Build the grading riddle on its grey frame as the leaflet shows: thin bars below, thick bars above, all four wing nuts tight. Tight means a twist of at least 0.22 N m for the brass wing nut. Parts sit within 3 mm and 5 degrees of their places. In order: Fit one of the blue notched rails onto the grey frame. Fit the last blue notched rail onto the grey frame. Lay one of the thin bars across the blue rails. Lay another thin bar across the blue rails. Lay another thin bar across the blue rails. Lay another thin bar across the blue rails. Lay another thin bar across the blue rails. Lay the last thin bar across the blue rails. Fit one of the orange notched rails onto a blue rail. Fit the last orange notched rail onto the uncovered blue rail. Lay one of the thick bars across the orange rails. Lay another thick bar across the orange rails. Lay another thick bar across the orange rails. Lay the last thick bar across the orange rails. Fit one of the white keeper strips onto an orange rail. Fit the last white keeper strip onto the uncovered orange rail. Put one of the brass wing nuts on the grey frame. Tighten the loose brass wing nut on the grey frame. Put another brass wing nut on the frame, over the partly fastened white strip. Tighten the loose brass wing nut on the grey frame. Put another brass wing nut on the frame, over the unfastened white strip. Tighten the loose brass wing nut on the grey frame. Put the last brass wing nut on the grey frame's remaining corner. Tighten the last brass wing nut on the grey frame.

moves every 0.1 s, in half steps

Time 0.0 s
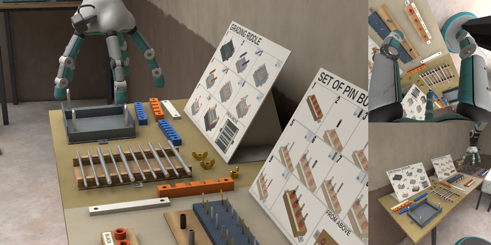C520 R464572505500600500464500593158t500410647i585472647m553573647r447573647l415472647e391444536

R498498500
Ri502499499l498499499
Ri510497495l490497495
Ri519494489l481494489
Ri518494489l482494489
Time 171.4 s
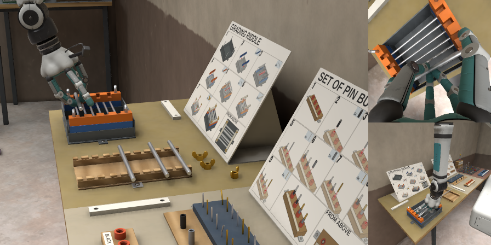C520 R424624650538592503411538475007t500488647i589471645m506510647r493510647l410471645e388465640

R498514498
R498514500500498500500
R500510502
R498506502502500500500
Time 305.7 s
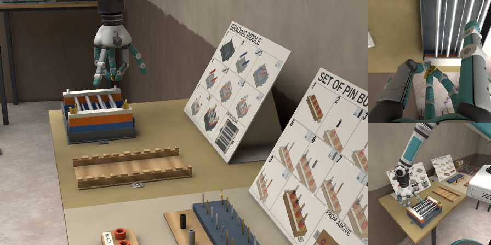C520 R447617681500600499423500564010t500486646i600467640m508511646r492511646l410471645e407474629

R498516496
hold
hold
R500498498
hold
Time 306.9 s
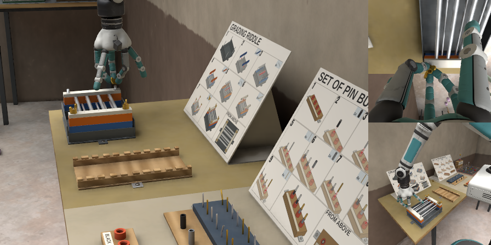C520 R447618681500600500423500564010t500486646i600467640m508511646r492511646l410471645e408475630

hold
R500504498
R500510498
R500512496m493494495r506492494
R498510496
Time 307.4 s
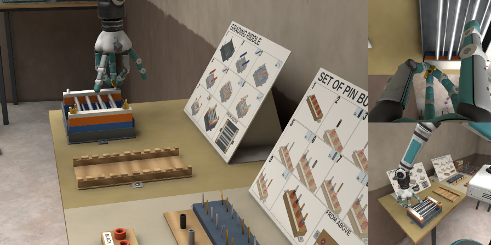C520 R447620681500600500423500564010t500486646i600467640m508511646r492511646l410471645e409477631

R498508496
R498506498
hold
hold
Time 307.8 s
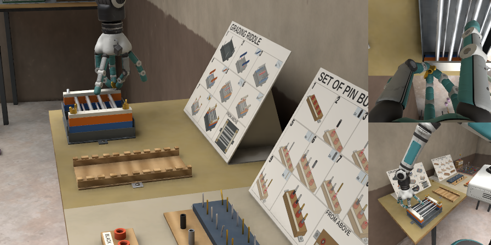C520 R447621681500600500423500564010t500486646i600467640m507511646r492511646l410471645e409478631

R498500496500538500500
R498500496500576500500
R498500496500594500500
R498500496500596500500
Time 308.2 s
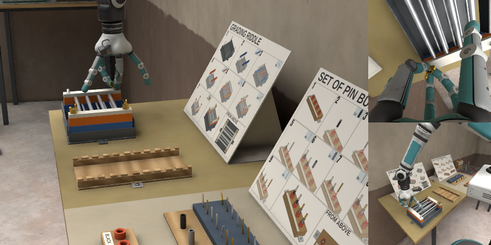C520 R447621681500600500466500594010t500487646i600467640m508510646r493511646l410471645e409478631

R498500496500596500500
R498500496500590500500
R498500496500558500500
hold
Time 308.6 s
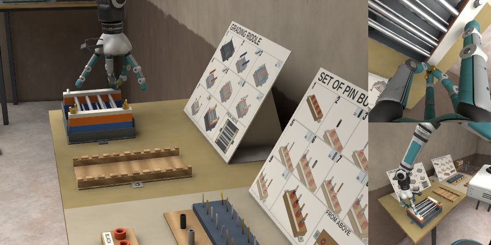C520 R447621681500600500516500599010t500486646i600467640m508511646r493511646l410471645e409478631

R498500496500504500500
hold
Rt500507497m495496497r504493497
Rt500502499m498498499r501498499
Rt500499500m500501500r499500500
Rr499501500
Rt500499500m500501500
Rm500501500r499501500
Rt500497500m502503500r498502500
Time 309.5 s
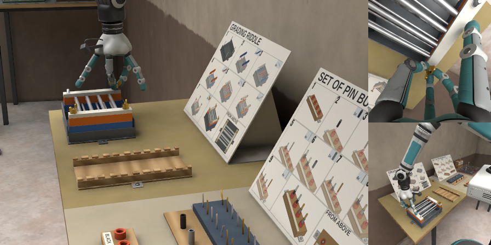C520 R447621681500600500517500599014t500485646i600467640m509512646r492513646l410471645e409478631

Rt500493500i504499497m505507500r495506500l492498496
Rt500490500i507498495m506509500r492509500l487496492
Ri507498495m504507500r494507500l487496492
Ri507498494l487496491
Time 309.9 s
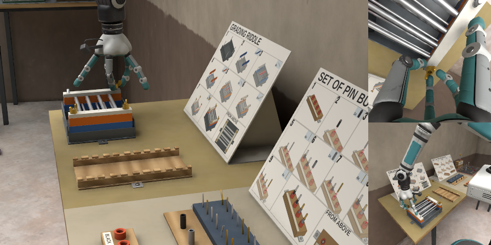C520 R447622681500600500517500599033t500475646i605466636m514520646r486520646l399467639e409478631

Ri505498495l490497493
Rl492497493
R500490502
R497484508500498500500l498499498
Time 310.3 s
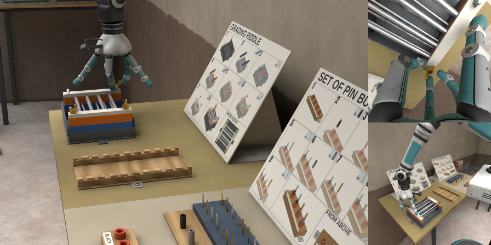C520 R447621681500600500517500599036t500474646i606465635m515521646r484521646l390464632e409478631

R480488516500490500500l498499498
R468494525500480500500l496499496
R473498536500476500500l498500498
R492498541500474500500
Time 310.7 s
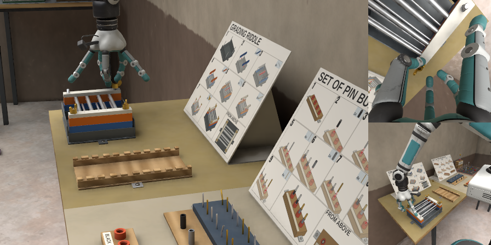C520 R443620686500600499505501600037t500472647i606465635m515521646r484521646l388464630e406478633

R513500535502474500500t500502500
R530500523502474500500
R536498501502476500500t500504499
R536498481500476500500t500504499
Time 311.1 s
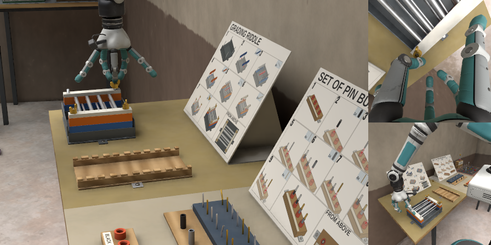C520 R447620692500600500487500599036t500475646i606465635m515521646r484521646l387464629e408482635

R522498462500474500500
R503498450500474500500t500498501
R480498452500474500500t500496501
R461500462500474500500t500495502
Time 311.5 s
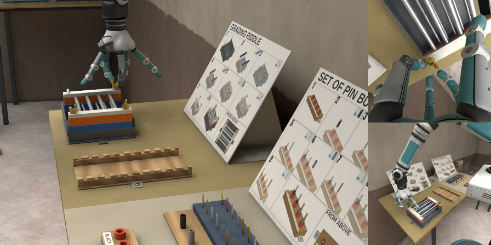C520 R449620684500600500468500595034t500478645i606465635m515521646r484521646l387464629e409478632

R449500485500474500500t500495501
R449500505500476500500t500496501
R464500525500476500500
R481498534500474500500t500501500
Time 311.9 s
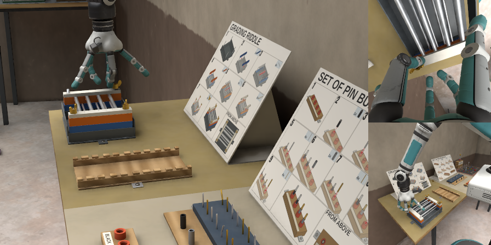C520 R440620684500600500453501588038t500471647i606465635m515521646r484521646l387464629e405476633

R503498534500474500500t500503499
R522498528502476500500t500505499
R539498514502476500500t500505499
R543500492502474500500
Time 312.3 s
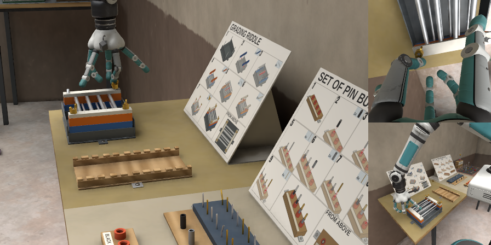C520 R442620690500600499436501577035t500476646i606465635m515521646r484521646l387464629e406480635

R533498471502474500500
R516498453500474500500t500497501
R493498447500474500500t500496501
R472498453500474500500t500495501
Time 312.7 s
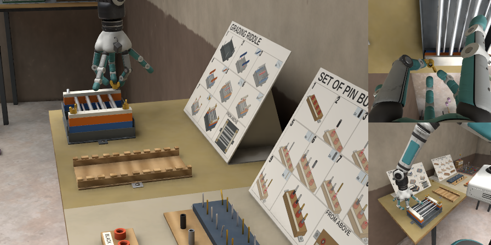C520 R447620684500600499424500565034t500477646i606465635m515521646r484521646l387464629e408478632

R458498472500476500500
R451498492500476500500t500498501
R459498512500476500500
R473500528500474500500
